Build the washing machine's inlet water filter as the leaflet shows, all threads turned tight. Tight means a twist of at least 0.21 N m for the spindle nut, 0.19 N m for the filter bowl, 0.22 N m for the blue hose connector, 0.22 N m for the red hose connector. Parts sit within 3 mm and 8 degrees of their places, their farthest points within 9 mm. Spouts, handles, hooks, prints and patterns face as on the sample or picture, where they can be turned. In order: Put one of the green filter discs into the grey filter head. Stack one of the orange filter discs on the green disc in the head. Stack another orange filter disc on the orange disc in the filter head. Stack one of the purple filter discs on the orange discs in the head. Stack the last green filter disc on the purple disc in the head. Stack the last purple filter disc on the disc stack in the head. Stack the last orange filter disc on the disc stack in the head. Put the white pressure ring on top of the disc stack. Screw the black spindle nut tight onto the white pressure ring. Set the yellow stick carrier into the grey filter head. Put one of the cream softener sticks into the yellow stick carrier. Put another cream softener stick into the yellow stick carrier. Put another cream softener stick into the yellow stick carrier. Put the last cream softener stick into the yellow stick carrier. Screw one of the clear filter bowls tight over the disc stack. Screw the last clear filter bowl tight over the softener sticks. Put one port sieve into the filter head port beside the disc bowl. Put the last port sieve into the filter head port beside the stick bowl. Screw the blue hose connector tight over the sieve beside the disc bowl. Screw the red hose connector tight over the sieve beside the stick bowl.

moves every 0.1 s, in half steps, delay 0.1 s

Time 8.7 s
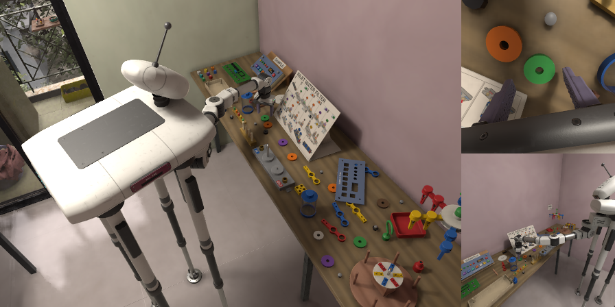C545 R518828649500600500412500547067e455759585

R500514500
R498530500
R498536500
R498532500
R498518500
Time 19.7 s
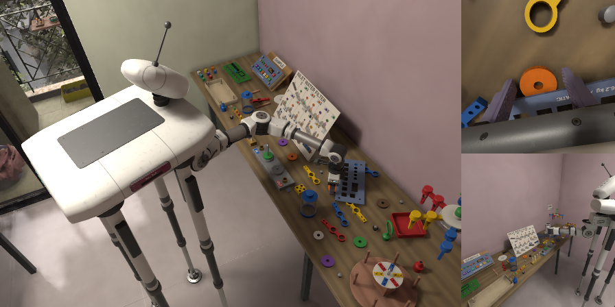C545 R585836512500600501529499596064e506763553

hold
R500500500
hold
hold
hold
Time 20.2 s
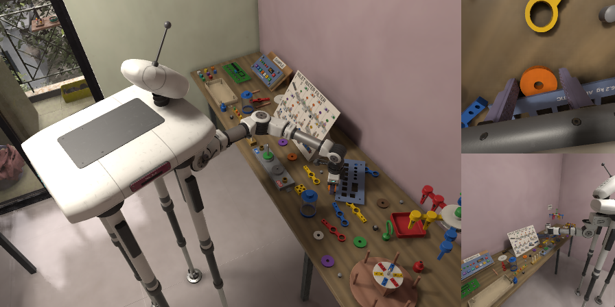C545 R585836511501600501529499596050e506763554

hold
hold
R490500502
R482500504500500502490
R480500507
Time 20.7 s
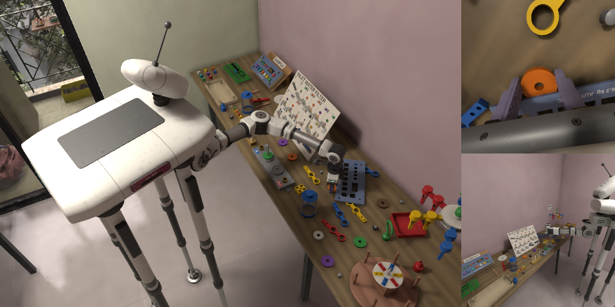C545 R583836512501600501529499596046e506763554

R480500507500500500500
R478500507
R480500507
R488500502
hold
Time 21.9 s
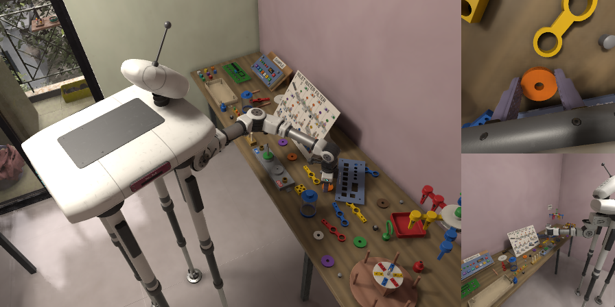C545 R578834513500600501529499596046e501761559

R482398512500494500500e483454522
R453414535500486500500
R421440556498476502500
R406458568498472502500
R402468573500470502500
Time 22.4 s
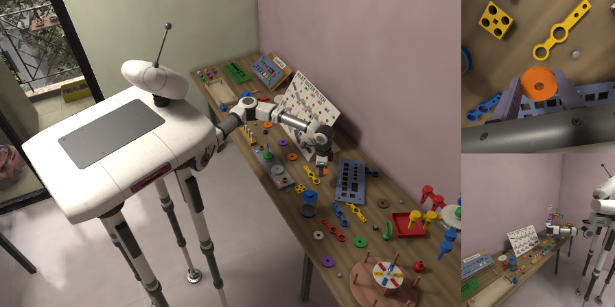C545 R568812521501600501519499598046e492751569

R400474573500470502500
R400474575498470500500
R400474575498470500500e383492541
R398472575500470502500e379494533
R398472573500470502500
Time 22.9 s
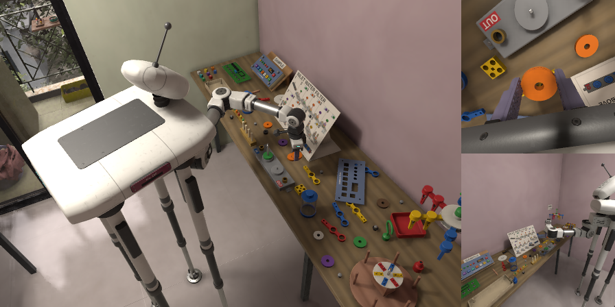C545 R542804540501600500492500600046e462746583

R400472573498470502500
R402474573498470502500
R410480568500472500500
R443508541500482500500
R478534515
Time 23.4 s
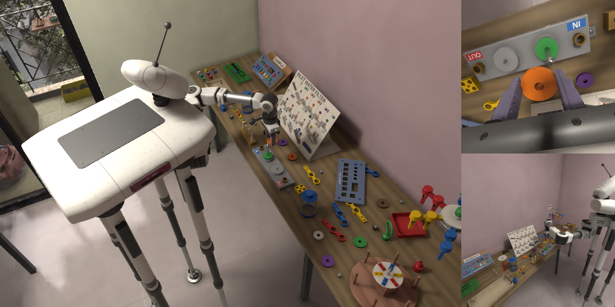C545 R515797560501600500465500594046e429744586

R498530502
R502512502
hold
R500500500
R500502500
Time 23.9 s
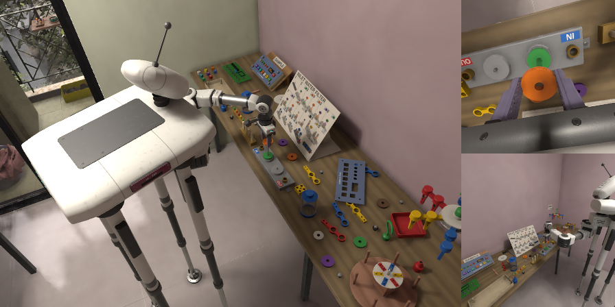C545 R513802562500600500462500593046e426746586

R500508500
R498516502502500502500
R500520502
R500520500500500500500
R500522500
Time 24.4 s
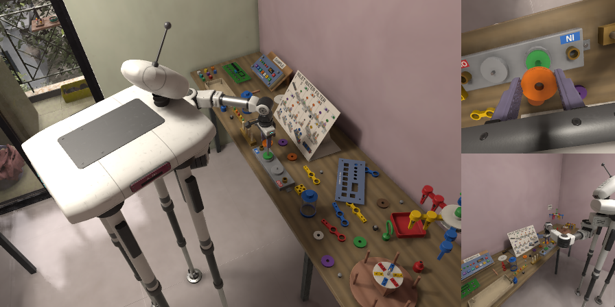C545 R513805562499600501462499593046e426747586

R500524500
R500536500
R500550500
R500560500
R498558500e500538498
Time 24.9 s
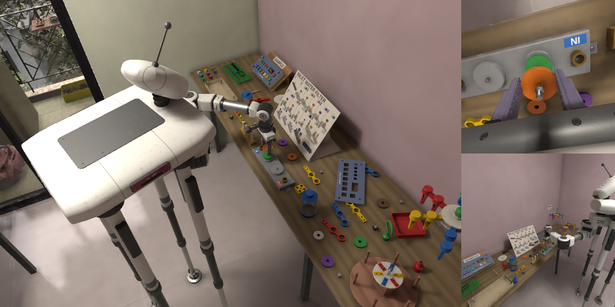C545 R513814562500600500462500593046e426751586

R498544500e498530498
R500528500
R500514500
hold
hold
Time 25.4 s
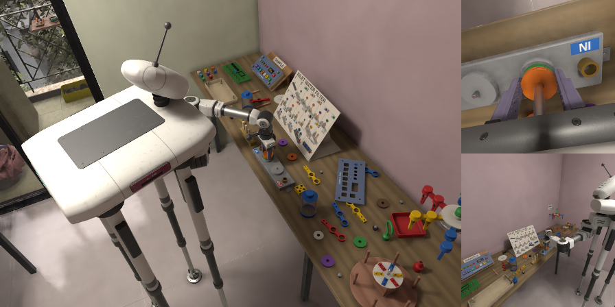C545 R513824562500600501462500593046e426757586

R500504500500500500518
hold
hold
hold
hold
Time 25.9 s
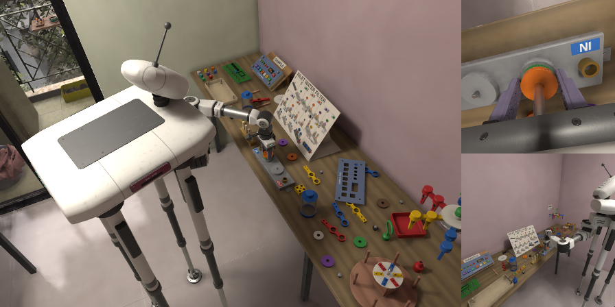C545 R513824562500600500462500593056e426757586

hold
R498486500
R500464500
R500440500
R500422500
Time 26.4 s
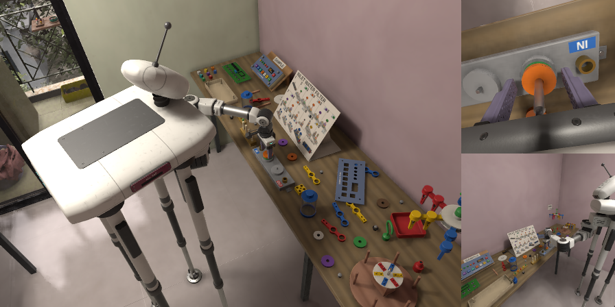C545 R513819562500600500462500593063e426756586

R512422500500496500500
R530436503500490502500
R558470507500482500500
R588516512500474500500
R608546515500468500503
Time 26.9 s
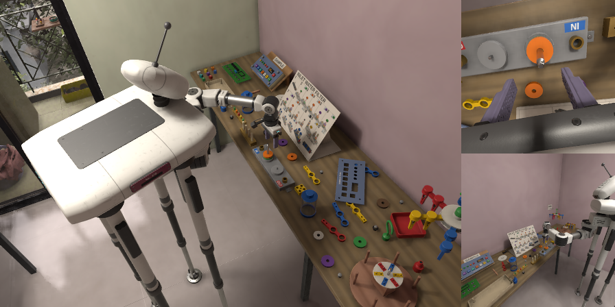C545 R522805563500600501453499588063e432746587

R612554517500466500500
R594566514500472498500e588544488
R560586508500482498500
R528590505502490498500
R510572504
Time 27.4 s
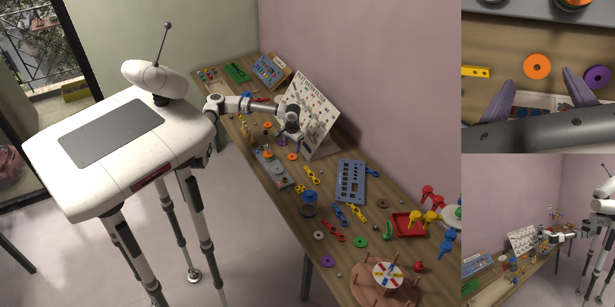C545 R545823566499600500433500575066e456756585

R502544502
R500518500
hold
hold
hold
R500510500
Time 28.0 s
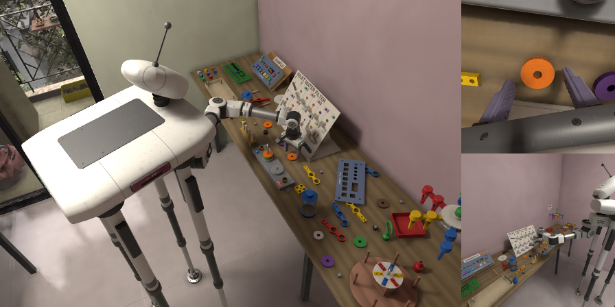C545 R545831566500600501433499574066e458760584

R498520498
R498524498498500500500
R500520500
R500512500
hold
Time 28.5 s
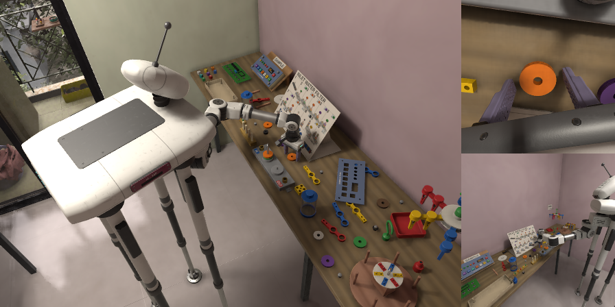C545 R545835566500600500433500574066e458763584

hold
R500500500500500500472
hold
hold
hold
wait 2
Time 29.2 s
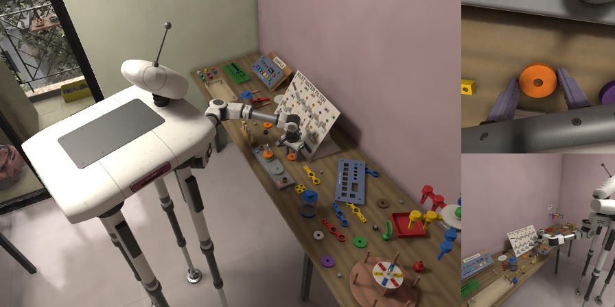C545 R545836566500600500433500574048e458763584

hold
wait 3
R500478500
R500450500
R500416500
R494392498500502500500
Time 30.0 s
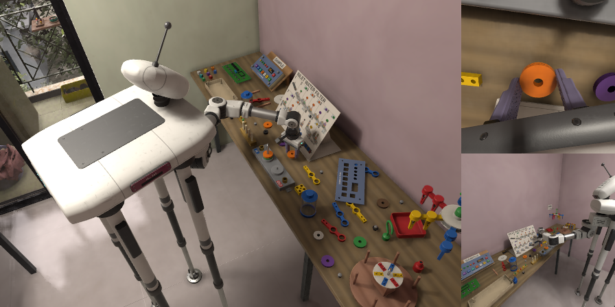C545 R545829566500600500433500574047e457760584

R474388497500510500500
R448398493500518502500
R418420490500526502500e426470510
R398442489498532502500
R390458487498534502500
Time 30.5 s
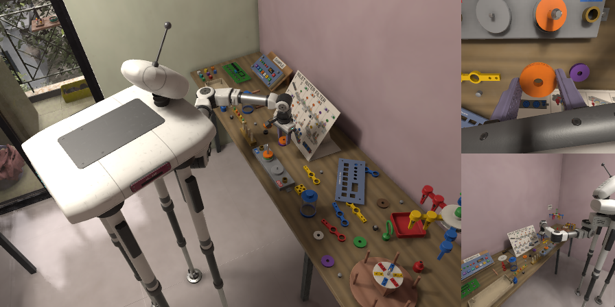C545 R531802564500600501445500584047e447747586

R396470487500534502500
R434502492500522500500
R474532497
R496530500498502502500
R502512500
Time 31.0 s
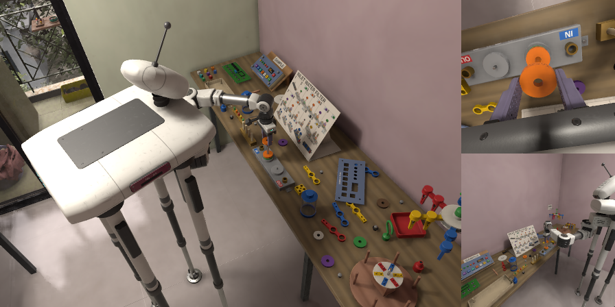C545 R514802562500600500462500593047e427746586

hold
hold
R500508500
R500516500502498498500
R500520500
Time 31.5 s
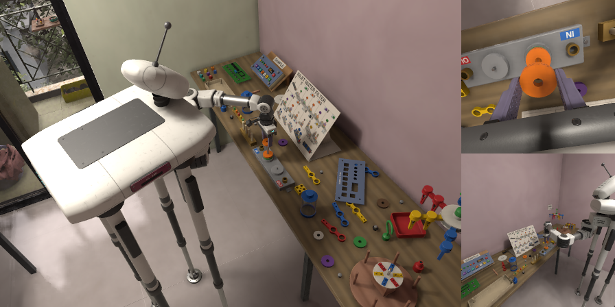C545 R514803562500600500462500593047e427747586

R500518502
R502518502
R502522500
R500532500
R498542500
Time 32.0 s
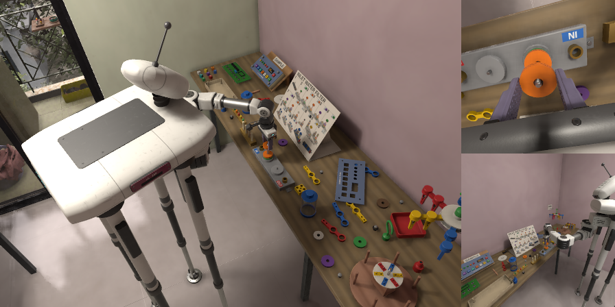C545 R514809562501600501462500592047e427750586

R498550500
R500550500
R500540500
R500526500
hold
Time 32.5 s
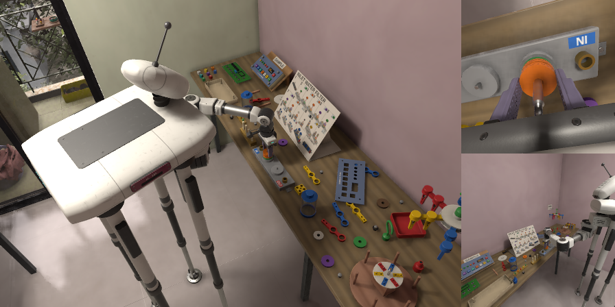C545 R514821562501600500462500592047e427755586

R500504500
hold
hold
R500504500500500502517
hold
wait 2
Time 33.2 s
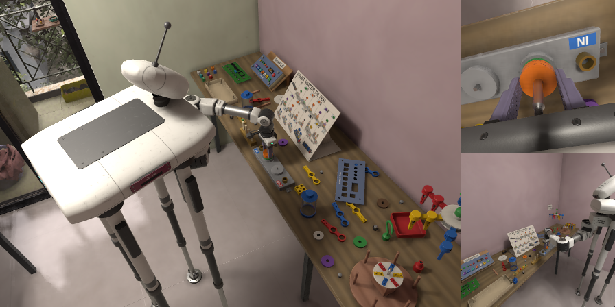C545 R514821562500600501462500592047e427756586

hold
R500498500
R500484500e498502500
R500462500e500490500
R500438498
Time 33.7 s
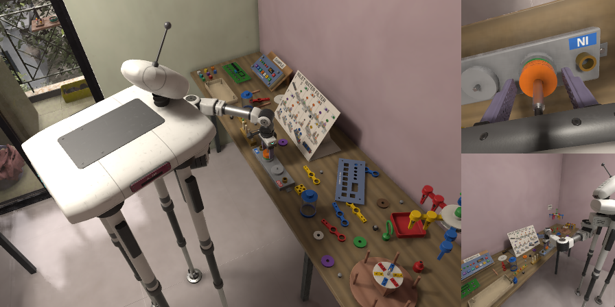C545 R514820562500600501462499592064e427756586

R500420498
R510430516500498500500
R531460545500494500500
R550496573498490500500
R562526590500486500500
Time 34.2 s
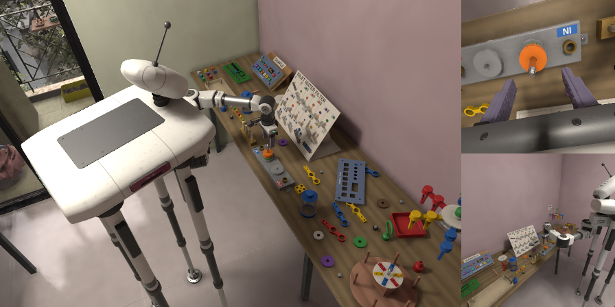C545 R517804566500600501460499592064e429748586

R566542596500484500500
R567546598502484498500
R556560585502488498500
R540584559502492500500e542548495
R521590531
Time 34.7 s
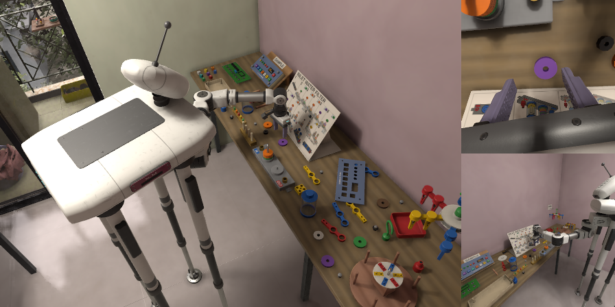C545 R534815591500600500448500586064e444753587

R508574512
R500546504
hold
R500504500
hold
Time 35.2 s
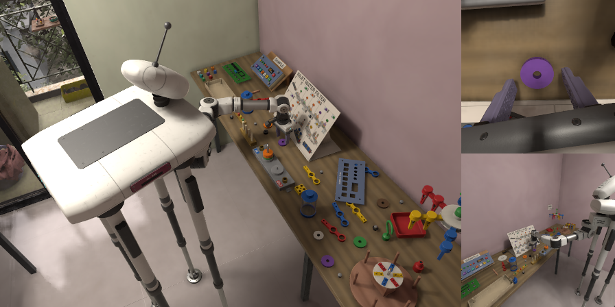C545 R536831595500600500447500585064e447761586

hold
R500512498
R500522498
R500526498
R500522498498498500500
R500514500
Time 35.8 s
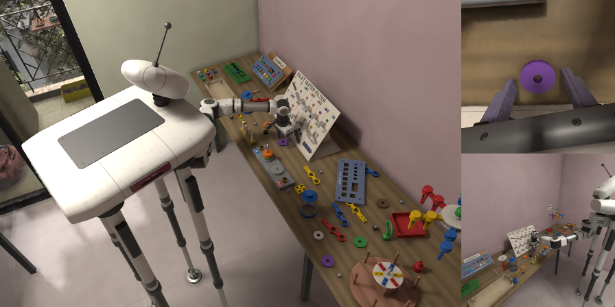C545 R537834595500600501447499585064e448763585

hold
hold
R500498500500500500475
hold
hold
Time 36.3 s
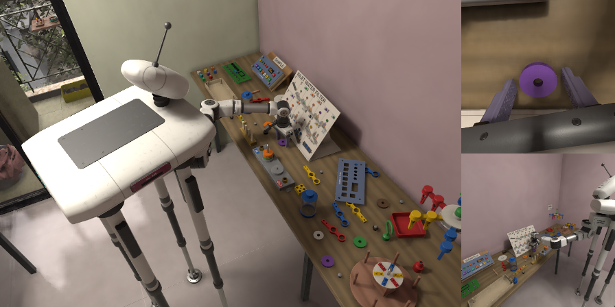C545 R537836595500600500446500584064e448764585

hold
hold
hold
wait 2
R500482500500500500490
R500458498
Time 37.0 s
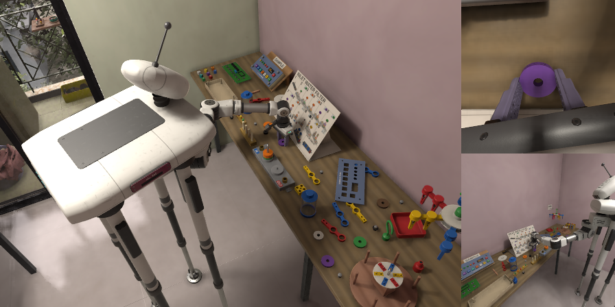C545 R537836595500600500446500584045e448764585

R498428498
R496408492500502500500
R481408472500504500500
R467418449500508500500
R454434433500510500500e452474503
